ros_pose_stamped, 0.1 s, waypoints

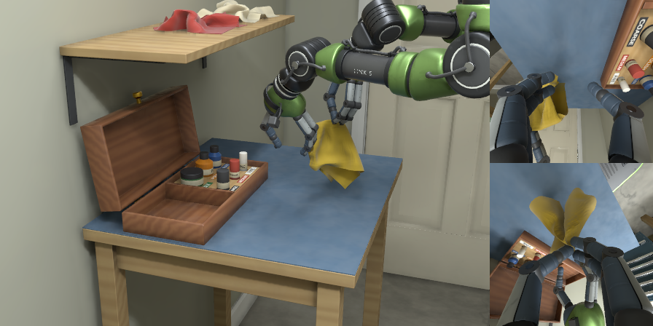R 318 -79 193, 16 19 -97, -76 65 0, 0, tips 0 -5 143, 12 7 145, -12 8 145. L 402 2 146, -6 -37 -93, 99 -16 0, 50, tips 0 34 145, 12 -33 147, -12 -33 147. Base. Camera 92 1270 559, 30 -90 -33, -95 -31 0
right_pose: {position: {x: 0.3179, y: -0.0790, z: 0.1932}, orientation: {x: -0.417, y: 0.901, z: 0.053, w: 0.111}}
right_gripper: {position: 0.0000}
right_thumb: {thumb_x: 0.0000, thumb_y: -0.0052, thumb_z: 0.1425}
right_index: {index_x: 0.0115, index_y: 0.0071, index_z: 0.1454}
right_middle: {middle_x: -0.0115, middle_y: 0.0083, middle_z: 0.1453}
left_pose: {position: {x: 0.4024, y: 0.0016, z: 0.1461}, orientation: {x: 0.748, y: 0.636, z: -0.144, w: 0.124}}
left_gripper: {position: 0.0497}
left_thumb: {thumb_x: 0.0000, thumb_y: 0.0340, thumb_z: 0.1455}
left_index: {index_x: 0.0115, index_y: -0.0328, index_z: 0.1467}
left_middle: {middle_x: -0.0115, middle_y: -0.0327, middle_z: 0.1468}
base: {forward: 0.0000, left: 0.0000, turn_left: 0.000}

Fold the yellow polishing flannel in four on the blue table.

right_pose: {position: {x: 0.3178, y: -0.0791, z: 0.1931}, orientation: {x: -0.417, y: 0.901, z: 0.053, w: 0.112}}
right_thumb: {thumb_x: 0.0000, thumb_y: 0.0003, thumb_z: 0.1399}
right_index: {index_x: 0.0115, index_y: 0.0003, index_z: 0.1421}
right_middle: {middle_x: -0.0115, middle_y: 0.0013, middle_z: 0.1423}
left_pose: {position: {x: 0.4022, y: 0.0014, z: 0.1457}, orientation: {x: 0.752, y: 0.633, z: -0.142, w: 0.119}}
left_gripper: {position: 0.0494}
left_thumb: {thumb_x: 0.0000, thumb_y: 0.0337, thumb_z: 0.1459}
left_index: {index_x: 0.0115, index_y: -0.0327, index_z: 0.1468}
left_middle: {middle_x: -0.0115, middle_y: -0.0334, middle_z: 0.1470}
